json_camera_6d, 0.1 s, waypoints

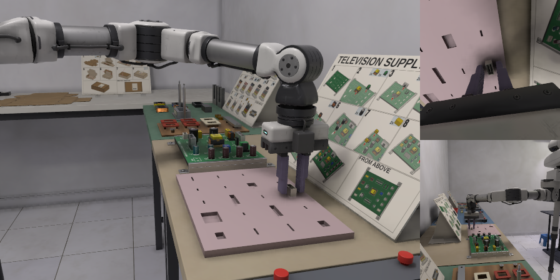R 153 86 664, 0 97 26, 98 -6 21, 25. Base. Camera 279, 0 -97 -25
{"arm": {"position": [0.153, 0.086, 0.664], "rotation": [-0.220, -0.252, 0.942, 0.976, -0.059, 0.212], "gripper": 0.025}, "base": [0.000, 0.000, 0.000]}

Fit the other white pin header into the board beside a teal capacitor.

{"arm": {"position": [0.153, 0.086, 0.664], "rotation": [-0.219, -0.248, 0.944, 0.976, -0.054, 0.213], "gripper": 0.000}, "base": [0.000, 0.000, 0.000]}
